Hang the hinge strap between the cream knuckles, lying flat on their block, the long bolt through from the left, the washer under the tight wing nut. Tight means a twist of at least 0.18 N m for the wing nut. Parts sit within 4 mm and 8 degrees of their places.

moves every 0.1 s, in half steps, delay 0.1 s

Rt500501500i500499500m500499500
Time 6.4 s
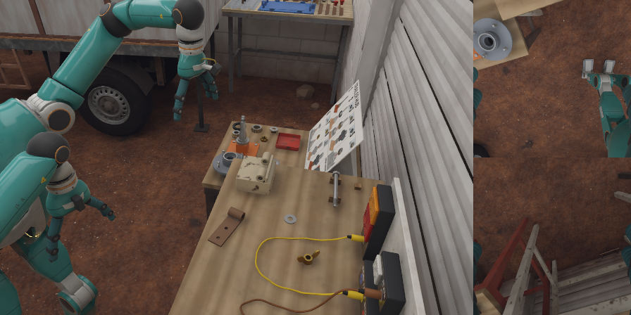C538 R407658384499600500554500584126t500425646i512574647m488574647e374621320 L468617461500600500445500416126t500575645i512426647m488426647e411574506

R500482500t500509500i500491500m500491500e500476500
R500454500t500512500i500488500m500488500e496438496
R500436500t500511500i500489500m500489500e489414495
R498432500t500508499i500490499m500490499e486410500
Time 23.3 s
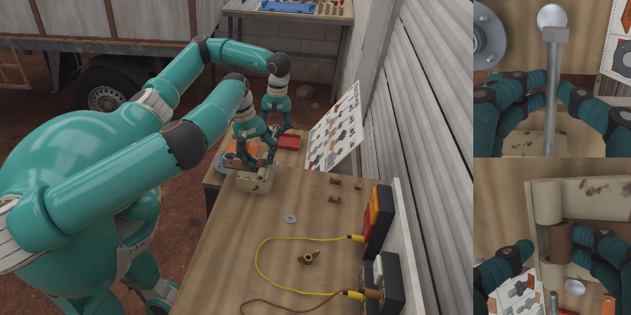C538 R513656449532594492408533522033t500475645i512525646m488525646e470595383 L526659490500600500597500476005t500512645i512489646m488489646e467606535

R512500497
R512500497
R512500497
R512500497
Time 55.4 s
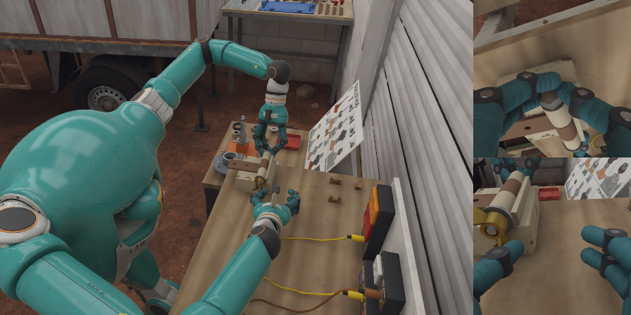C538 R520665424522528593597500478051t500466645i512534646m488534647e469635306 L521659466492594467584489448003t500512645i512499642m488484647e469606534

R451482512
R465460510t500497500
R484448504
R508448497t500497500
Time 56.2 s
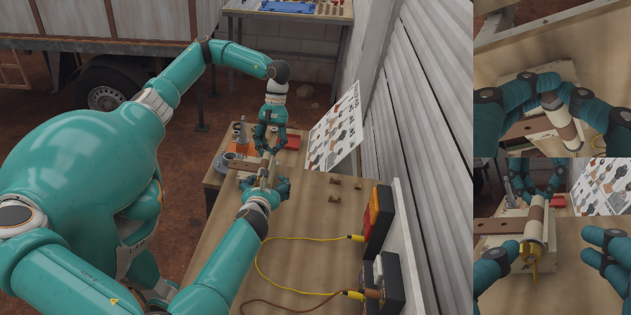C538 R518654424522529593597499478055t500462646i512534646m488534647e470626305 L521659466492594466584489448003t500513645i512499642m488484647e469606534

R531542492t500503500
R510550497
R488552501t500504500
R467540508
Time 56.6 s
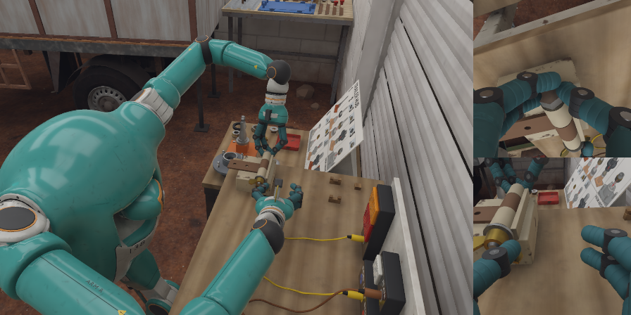C538 R523662423522528593597500478052t500464645i512534646m488534647e469636307 L521659466492594466584489448003t500512645i512499642m488484647e469606534

R451520512
R449494514
R455472511t500497500
R473454507
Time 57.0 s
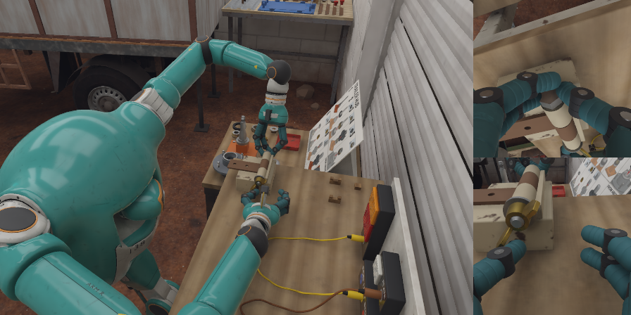C538 R514665426522529593597500477050t500467645i512534646m488534647e469630305 L521659466492594466584489448003t500512645i512499642m488484647e469606534

R492448503t500497500
R516452496t500497500
R537462490e502488502
R549486486e505514506
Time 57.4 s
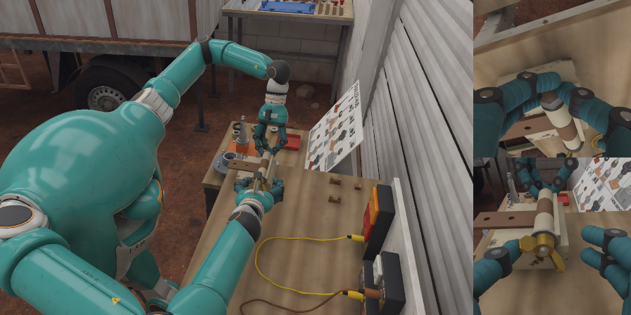C538 R513656426522529593597499478053t500464645i512534646m488534647e469623305 L521659466492594466584489448003t500513645i512499642m488484647e469606534

R551508488e505536509
R539532490t500502500e503548510
R523546493e499548508
R506546497t500504500e496540504
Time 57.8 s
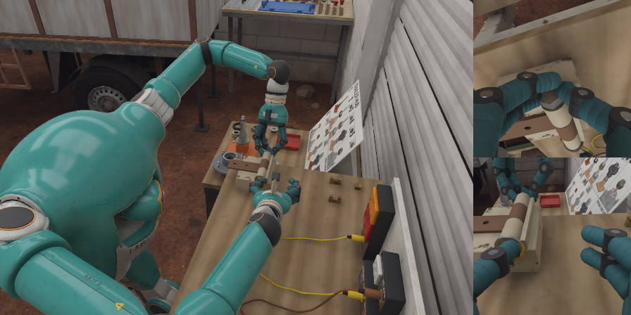C538 R523658424521529593598500478056t500461645i512534646m488534647e470631307 L521659466492594466584489448003t500513645i512499642m488484647e469607534

R492536501e496524500
R490520501e498510500
R494506501e498502500
R498500500
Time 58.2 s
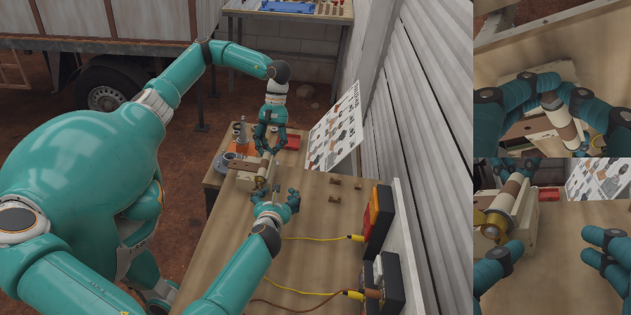C538 R523664424522529593597500478051t500466645i512534646m488534647e470635307 L521659466492594466584489448003t500513645i512499642m488484647e469606534

hold
R498502500t500499501
R486510504t500498501
R473518509
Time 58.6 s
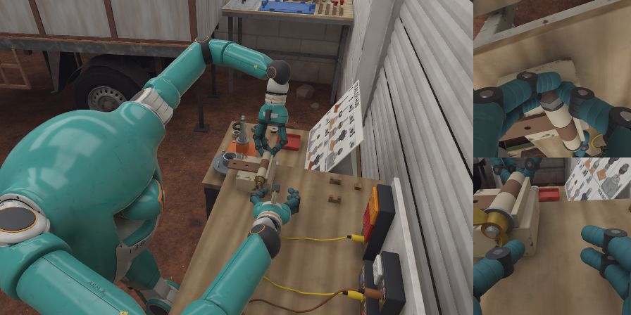C538 R522664424522529593597500478050t500467646i512534646m488534647e469635307 L521659466492594466584489448003t500512645i512499642m488484647e469606534

R461510512t500497500
R453492513t500497500
R459472511t500496500
R472456505
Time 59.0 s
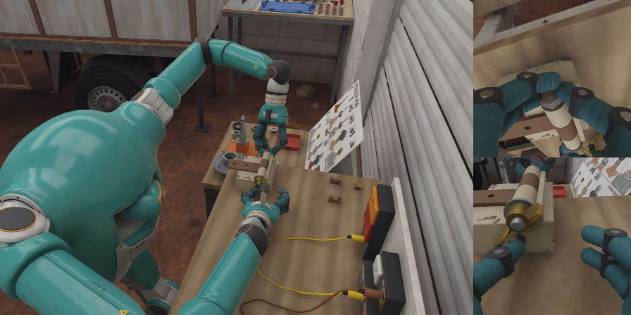C538 R515665426522529593597500478051t500466646i512534646m488534647e469632306 L521659466492594467584489447003t500512645i512499642m488484647e469606534

R494448501
R518450496
R537466490
R547484487
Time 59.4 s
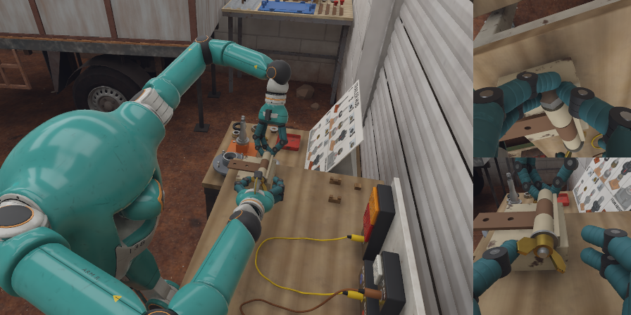C538 R513656427522529593597499477055t500462646i512534646m488534647e470622306 L521659466492594466584489448003t500513645i512499642m488485647e469606534

R549508488t500501499
R543528489t500503499
R523546493
R504552498t500505500
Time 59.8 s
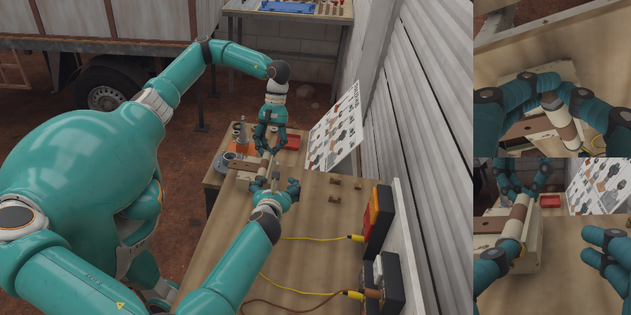C538 R523656425521529593598500478056t500461645i512534646m488534647e470629307 L521659466492594466584489448003t500513645i512499642m488485647e469606534

R480548504
R461536509498500500500t500502500
R451512512
R451490514500500500500
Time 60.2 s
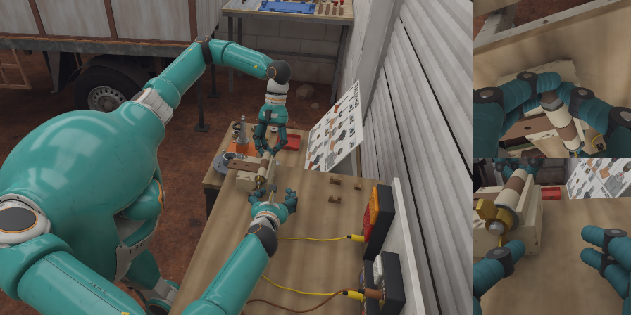C538 R519666425522529593597500477049t500467645i512534646m488534647e469634307 L521659466492594467584489448003t500512645i512499642m488484647e469606534

R459468511t500497500
R474454505t500497501
R500448500t500496501
R522452496
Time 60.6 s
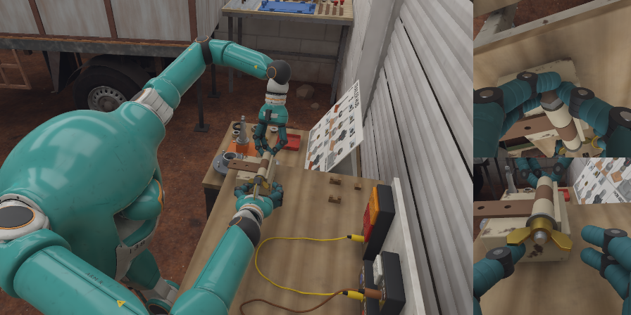C538 R512659427522529593597500478051t500465645i512534646m488534647e470623306 L521659466492594466584489448003t500513645i512499642m488485647e469606534

R533470492t500498500
R535486490e502512504
R533498490t500502500e502516504
R531502490t500505500e502518504
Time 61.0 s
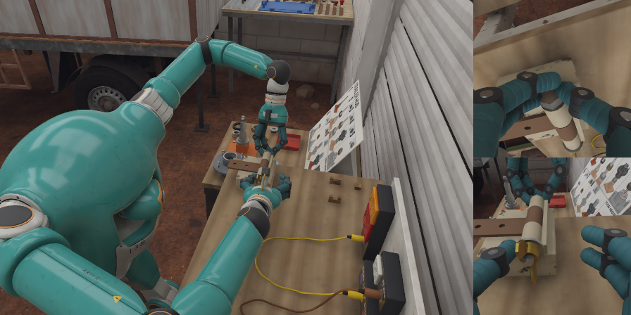C538 R518654426521529593598500478058t500459646i512534646m488534647e471624307 L521659466492594466584489448003t500513645i512499642m488485647e469606534

R527506491t500508499e500518504
R523510493t500511499e500516504
R521510494t500513499
R519512494t500516499
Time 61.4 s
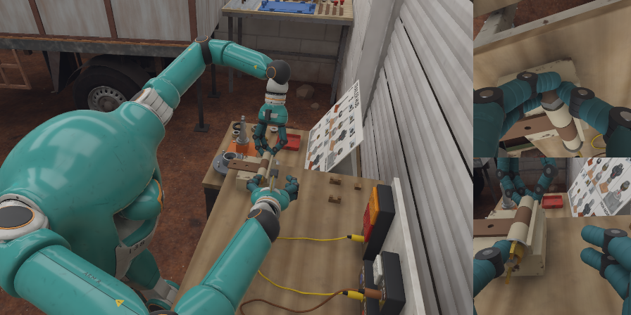C538 R521654425520529593598500479062t500455646i512534646m488534647e471627307 L521659466492594467584489448004t500513645i512499642m488485647e469606534

Rt500518498
Rt500520498
Rt500521497
Rt500523497
Rt500524497
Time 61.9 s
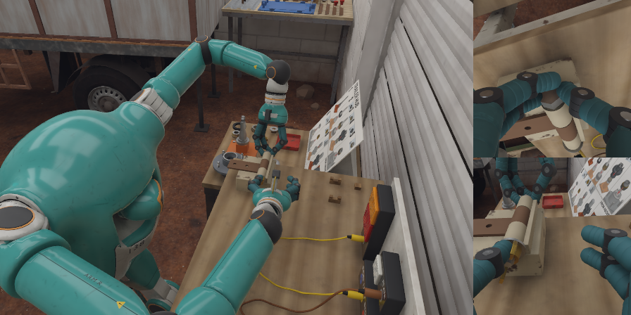C538 R522655426520529594598501479061t500456646i512534646m488534647e471628308 L521659466492594467585488448004t500513645i512499642m488485647e469606534

Rt500525497 Lt500488495m500519492
Rt500525496
Rt500526496
Rt500526495
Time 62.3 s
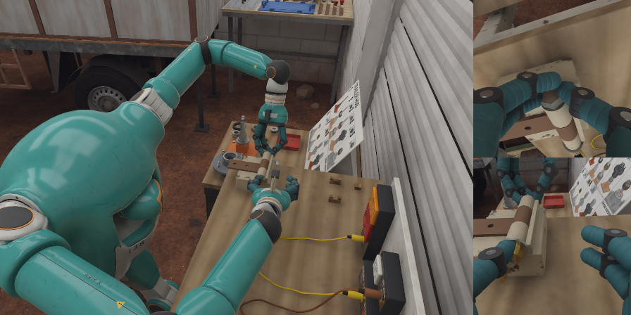C538 R521655426519529594598501480058t500459646i512534646m488534647e471628308 L521659466492594467585488448004t500513645i512499642m488485647e469606534

R515508490t500527495 Lt500491496m500514494
R497500488500502498500 Lt500497499m500505498
R478492482500500500500t500526494 L500500498t500501500i500499500m500499500
R473486461496500500500t500522494 Lt500502500i500498500m500498500
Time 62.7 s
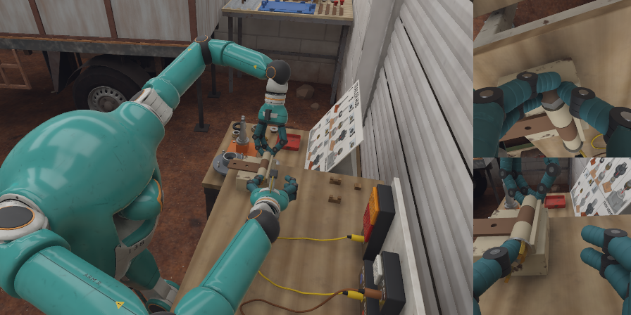C538 R519654426519529594598502480048t500469646i512534646m488534647e470626305 L521659466492594466584489448005t500514645i512499642m488485647e469606534

R475484442492500499500t500514495 Lt500503500i500496500m500497500
R466478448486500500500t500496501 Lt500505500i500495501m500496500
R457470461482500502500t500483504 L498498500t500515500i500482503m500488499
R452466467480500504500t500481505 L499488512502500500500t500520501i500479504
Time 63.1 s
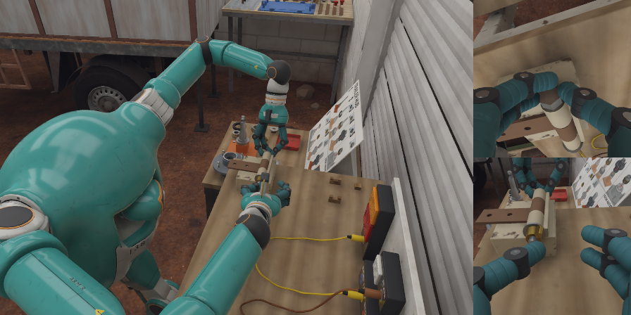C538 R513651416519534592598501479032t500485641i512534646m488534647e465618298 L521659466492594467584489448008t500514645i512496642m488481647e469607534

R450466467478502504500t500486503e465388492 L503474526506496499500t500520501i500481504m500493500
R452464467478502504500e460388499 L502460538512488499500t500508500
R452466471480500504500 L497450543518482500500t500499500i500494501
R459472476482500504500 L490446539524478499500t500495500
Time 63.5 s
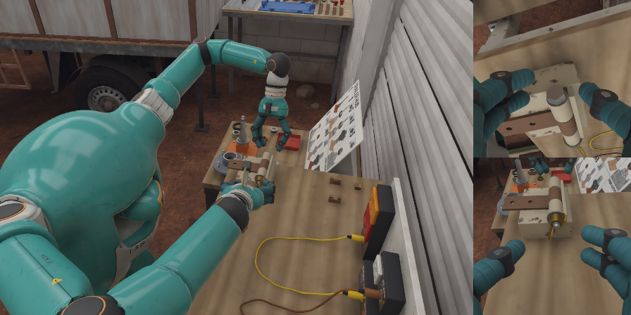C538 R502643407519550584597500478051t500465646i512534646m488534647e454590295 L521653473494596472587491452044t500534645i512475647m488471647e467608535

R469478479486500504500 L490446533526476499500
R485488488492500501500 L489450531526476499500
L491452529526478499500
L491460525522480499500
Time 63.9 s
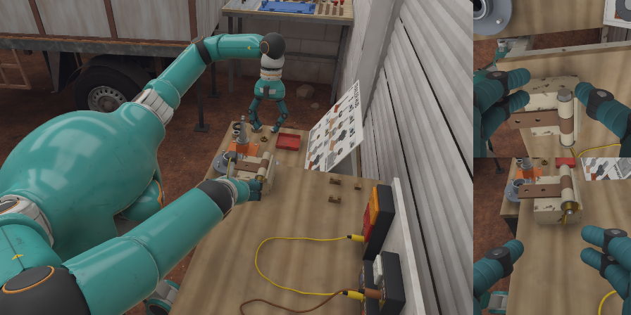C538 R496639404519557580597499477052t500465646i512534646m488534647e450583295 L518641481498599490595498467040t500529645i512472647m488471647e468606534

L494470519516484498500
L497482510510492499500
hold
hold
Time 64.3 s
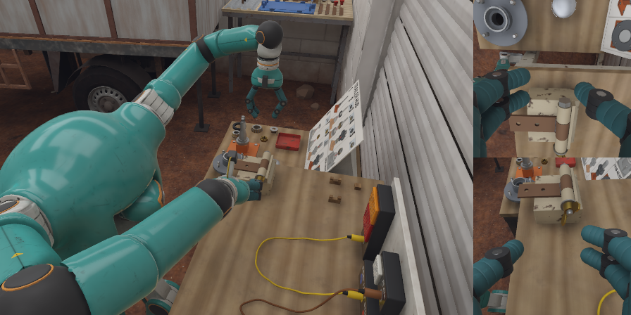C538 R496639404519557580597499478052t500465646i512534646m488534647e450583295 L517635484500600500597500476040t500529645i512472647m488471647e469605533

hold
hold
hold
hold
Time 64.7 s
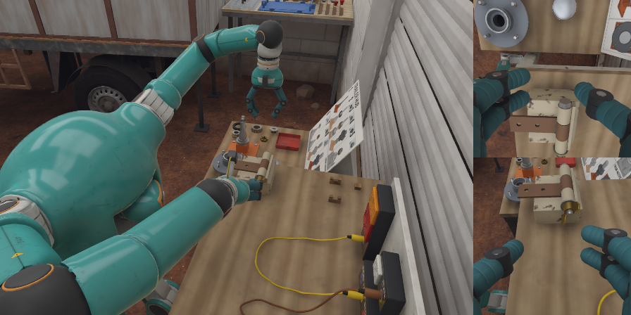C538 R496639404519557580597499478052t500465646i512534646m488534647e450583295 L517636484500600500597500476040t500529645i512472647m488471647e469605533

hold
hold
hold
hold
